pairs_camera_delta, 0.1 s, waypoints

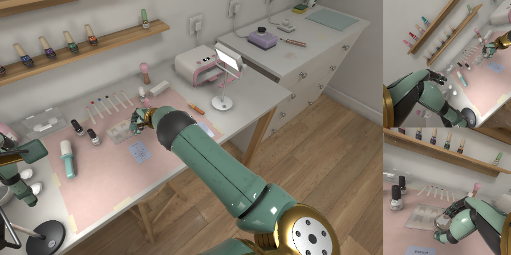R -199 -2 708, -50 59 63, -30 -81 51, 35, tips 13 14 105, 18 62 105, 3 62 105. L -259 72 308, 0 63 77, 62 61 -50, 81, tips 13 10 103, 18 -89 104, 3 -89 105. Camera 591, 0 -63 -77

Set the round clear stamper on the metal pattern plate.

R: position x=-38 y=-7 z=+18 rotation rx=+0.2 ry=+3.4 rz=+4.5 grip=-14 thumb thumb_x=+1 thumb_y=+14 thumb_z=-3 index index_x=+0 index_y=-9 index_z=-2 middle middle_x=+0 middle_y=-4 middle_z=-1 | L: position x=+0 y=+0 z=+0 rotation rx=+0.1 ry=+0.0 rz=+0.0
